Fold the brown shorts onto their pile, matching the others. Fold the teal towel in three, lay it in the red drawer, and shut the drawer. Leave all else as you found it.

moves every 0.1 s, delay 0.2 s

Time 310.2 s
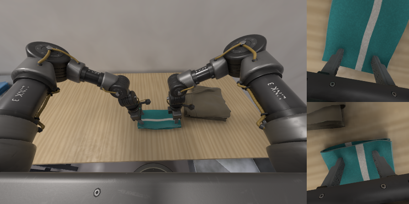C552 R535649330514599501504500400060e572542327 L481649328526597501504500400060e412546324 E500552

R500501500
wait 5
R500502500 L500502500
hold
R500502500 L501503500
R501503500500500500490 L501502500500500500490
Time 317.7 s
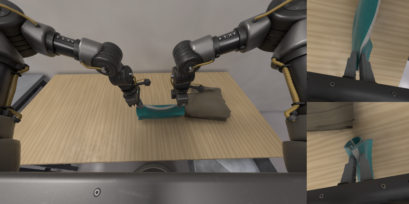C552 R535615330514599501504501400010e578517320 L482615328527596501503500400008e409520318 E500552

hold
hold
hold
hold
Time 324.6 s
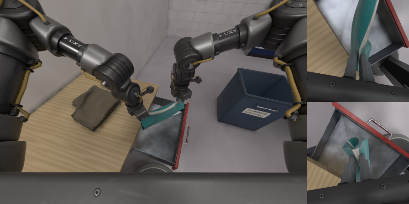C552 R534615338512599507550500413009e577516320 L489615312523597513550500413008e424517320 E500552

R496508515501486500500 L510508495500486500500
R495509515501486500500e493504502 L511510497500487500500
R495510514500487500500e493504502 L511510497500487500500
R494510514500487500500e494506503 L511509497500486500500
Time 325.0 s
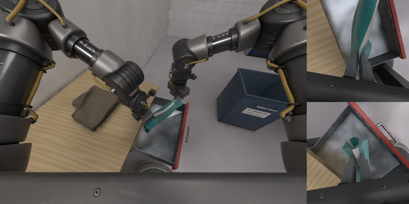C552 R533618345511599509566500425009e574518321 L493618310520597517566500425008e434517321 E500552

R494510513501487501500e495507503 L512510497500486500500
R494510513501487501500 L512510497501487500500
R494511513500486500500 L513511498501487500500
R493513511500486500500 L513513499500486500500
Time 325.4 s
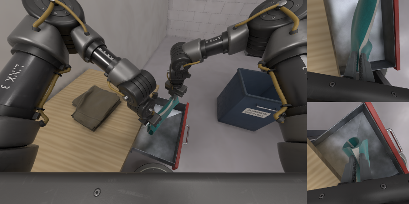C552 R530623351508599511579500439009e572521322 L499623309516597521580500440008e447519321 E500552

R492514511500487500500 L513514499500486500500
R492514511501487500500 L513514500500487500500
R492514510501486500500 L514514500500487500500
R493515510500487500500 L513515499500487500500
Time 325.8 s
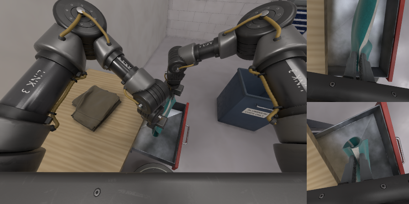C552 R527629355506599512590499456009e568526324 L505629308511597523590500457007e458524320 E500552

R495521506500492500500 L508521499500492500500
R498528502e502527505 L502528500e503535506
R500531500 L499531500e499539507
R500531500 L499531501e496540506
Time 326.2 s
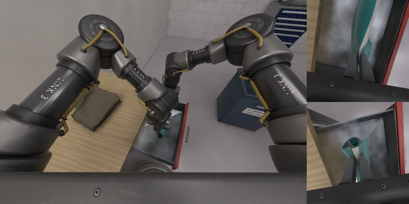C552 R525638358505599513595499468009e565534326 L508638308508597524595500468007e463534321 E500552

R499530500 L500530500e496540505
R500531499e501529502 L500531499e497536502
R500530499e505535501 L500531500e497534500
R501529500e506536500 L500528500e494537498
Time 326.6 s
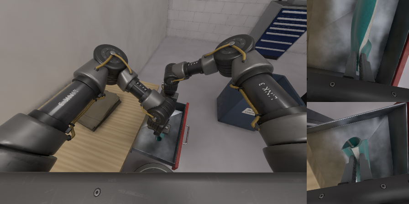C552 R525652358505599513595500467009e565546327 L508652308508597524595500468007e462551322 E500552

R501518501e504523499 L499518500e495526498
R500506500e502507500 Le497510499
hold
hold
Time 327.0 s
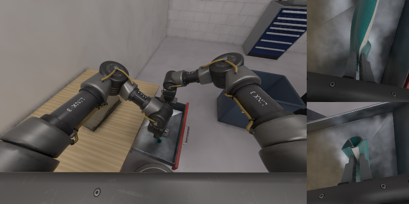C552 R525660358505599513595500467009e566556326 L508660308508597524595500468007e460562322 E500552

L501499500500499500500
R500500500500499501500 L501500500
L500500500
hold
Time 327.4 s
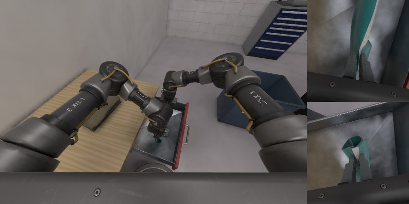C552 R525660358504599513595500468009e566556327 L508660308508597524595500468007e460562322 E500552

hold
hold
hold
R499505501 L499505500
R498510501 L499510500
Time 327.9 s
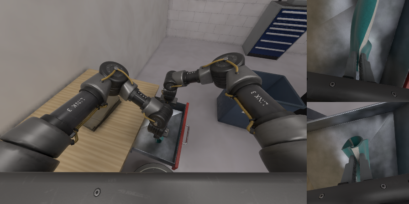C552 R525660358504599513595500468009e567556327 L508660308508597524595500468007e460562322 E500552

R498513500 L498512501
R498512500 L498512501
R498512501 L498513500
R498512500500499500500 L498512500e495516498
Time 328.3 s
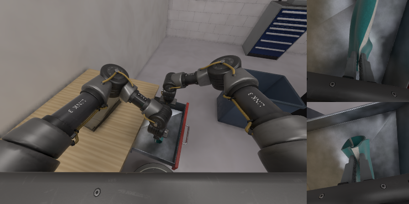C552 R524665358504599513595500468009e565560326 L507664309508597524595500468007e459566322 E500552

R498512500 L498512501e492519498
R498512501 L498512501e493518497
R498512501 L498512500
R498512500 L498512500
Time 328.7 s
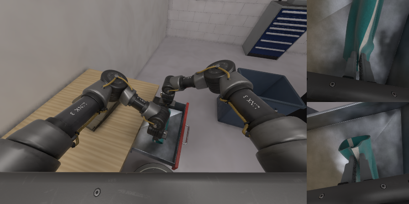C552 R523670359504599513595500468009e562564326 L507670309508597524595500468007e456573321 E500552

R499512500e498515498 L499512501
R499511501e501515497 L499511501500499500500
R500507501 L499507500
R500502500
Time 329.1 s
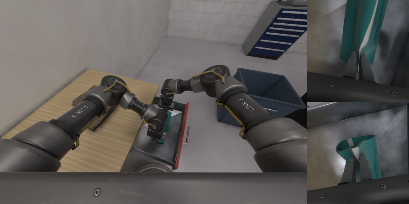C552 R523675359504599513595500468009e561569325 L506675309508597524595500468007e455577320 E500552

hold
hold
hold
hold
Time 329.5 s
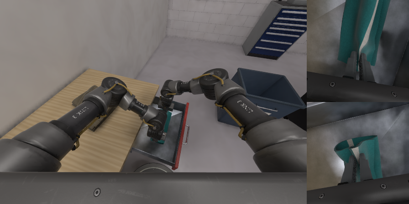C552 R522676359504599513595500468009e561570325 L506676309508597524595500468007e455577320 E500552

hold
R501499500
hold
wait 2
R500501500 L500501500
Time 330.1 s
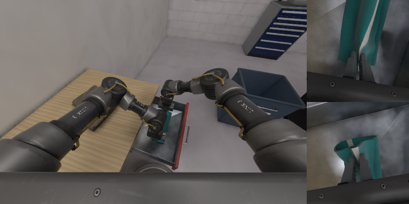C552 R523676359504599513595500468009e562570325 L506676309508597524595500468007e455577320 E500552

R499504500 L499504500
R498507500 L498507500
R498508500 L498508500
R498508500 L498508500
R498508500 L499508500
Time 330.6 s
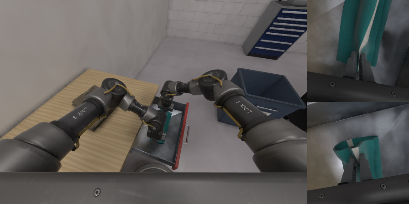C552 R522679359504599513595500468009e560572324 L505679309508597524595500469007e455579319 E500552

R498508500 L499508501
R498508501 L499508501
R498508500 L498508500e495510497
L498505500501500500500e494509498
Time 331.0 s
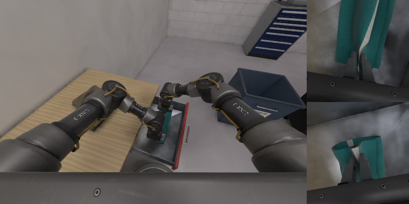C552 R521682359504599513595500468009e558575323 L505682310508597524595500468007e454582319 E500552

R500501500
L500500500500500500500
hold
hold
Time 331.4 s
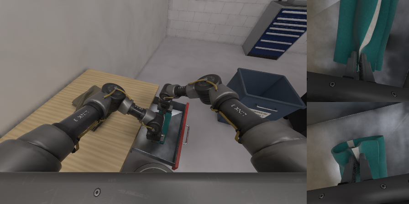C552 R521684359504599513595500468009e558576323 L504684310508596525595500468007e452584318 E500552

hold
R500502500 L500501499
R500503500 L500503499
R500504500500500500500 L500504500
R500504500 L500504500
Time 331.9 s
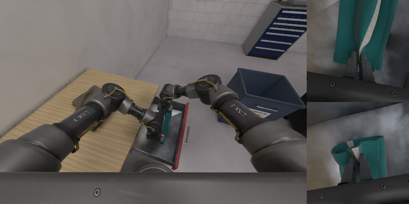C552 R521684360504599513595500468009e557576323 L504684309508597525595500468007e453584318 E500552

R500505499 L500504500
R500500500 L500499500
R500498500 L500498500
hold
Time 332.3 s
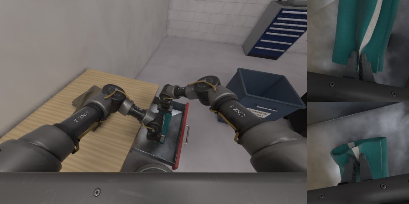C552 R521685360504599513595500468009e557577323 L505685309508597525595500468007e453585318 E500552

hold
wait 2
R500500499500501500513 L500500500500500500514
hold
hold
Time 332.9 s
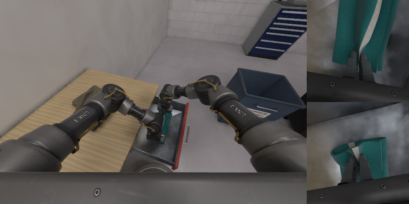C552 R521685360504599513595500467009e557577323 L505685309508597525595500468007e452585318 E500552

hold
R500500500500500500512 L500500500500500500512
hold
R500501500500500500512 L500500500500500500512
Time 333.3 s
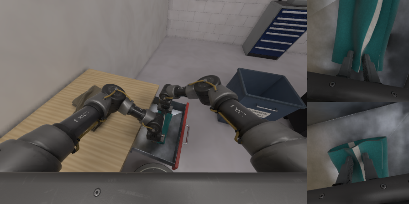C552 R521685359504599513594500467034e557577323 L505685309508597525595500468033e452585318 E500552

hold
R500500500500499500512 L500501500500500500512
hold
hold
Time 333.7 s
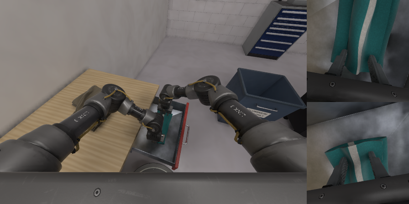C552 R521685359504599513595500468058e557577323 L505685310508597525595500468057e452585318 E500552

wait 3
R499500500
hold
R499500499
hold
hold
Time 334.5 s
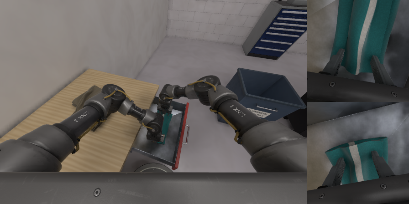C552 R521685359504599513595500468058e557577323 L505685310508597525595500468057e452585318 E500552

R501487500 L500487500
R501475500 L500475499
R501470501 L500470499
R501473500 L500473500500499500500
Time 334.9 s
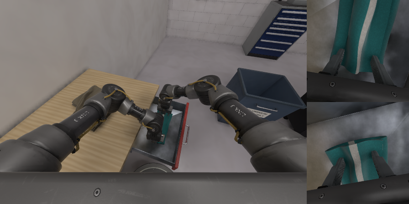C552 R521681359504599513595500468058e559573324 L505681309508597525595500468057e452581319 E500552

R500482501 L500483500
hold
hold
hold
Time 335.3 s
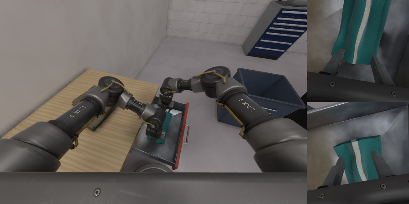C552 R521672360504599513595500468058e562568325 L505672309508597525595500469057e453577321 E500552

R497507495499500500494 L498506505501500500495
R493514491497500501488 L497512509502501500488
R492516490496500501500 L496514511503501499500
R493514491496500501500 L497513510503500499500
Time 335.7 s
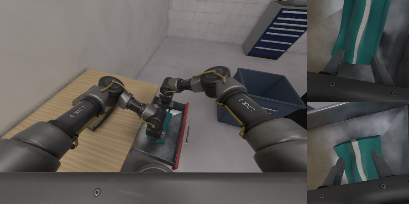C552 R520674358504599512595500468048e560570325 L504674311508596526595500468050e451578321 E500552

R495509493497500501500 L498509506502500499500
hold
hold
hold
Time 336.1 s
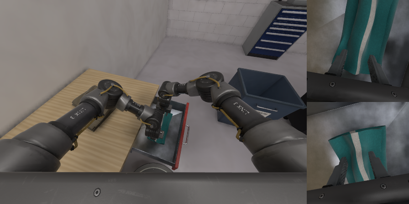C552 R518679355502600507595500468046e558573324 L503679314509595529595500468045e450581320 E500552

R501501500
R501503500 L500502500
R500505500 L500504500
R500505500 L500505500
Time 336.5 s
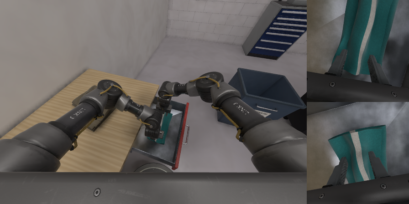C552 R518680355502600507595500468046e558574324 L503679314510595529595500468045e450581320 E500552

R500505500 L500506500
R500505500 L500506499
R499506500 L500505499
R499506500 L500505500
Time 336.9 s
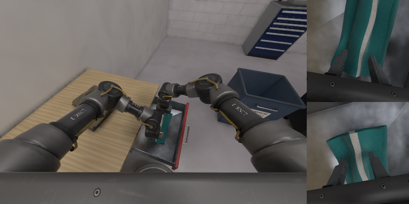C552 R518682355502600507595500468046e557575323 L503682314510595529595500468045e449583319 E500552

R500505500 L500505500
R501505500 L500506500
R500505500 L500505500
R500503500 L500503500
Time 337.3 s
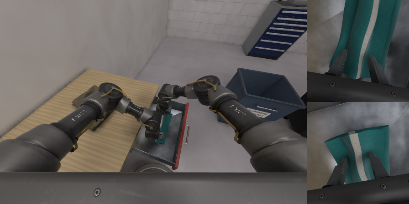C552 R518684355502600507595500468046e556577322 L503684314510595529595500468045e449584319 E500552

R500501500
hold
hold
hold
R500500500
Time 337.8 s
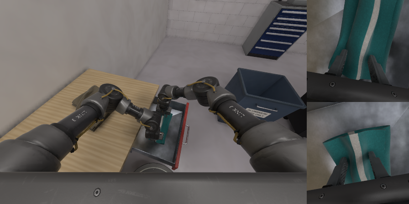C552 R518685355502600507595500468046e556578322 L503685314510595529595500468045e449585318 E500552

R500501500 L500501500
hold
R500501500 L500501500
R500501500 L500501500
R500502500 L500501500
L500501500
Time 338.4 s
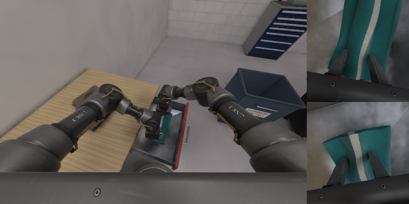C552 R518686355502600507595500468046e556579322 L503685314510595529595500468045e449585318 E500552

R500501500 L500501500
R500501500 L500501500
R500502499500500500509 L501501500501500500510
R500502500
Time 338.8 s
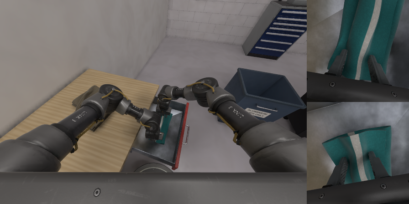C552 R518687355502600507595500468046e555579322 L503686314510595529595500468045e449586318 E500552

R500502500 L500501501
hold
R500501500500500500508 L500501500500500500509
L500501500
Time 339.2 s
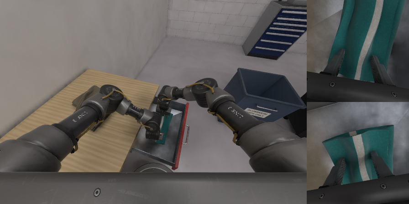C552 R518687355502600507595500468055e555580322 L503686315510595530595500468055e450586318 E500552

R501501500500500500508 L500501500500500500509
L500501501
R500501500500500500509 L500501501500500500509
L500501500
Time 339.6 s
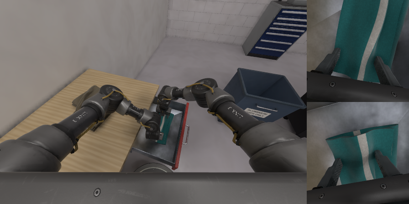C552 R518687355502600507595500468071e555580322 L503687315510595530595500468073e449586318 E500552

R500501500500500500508 L500501500500500500510
hold
hold
hold
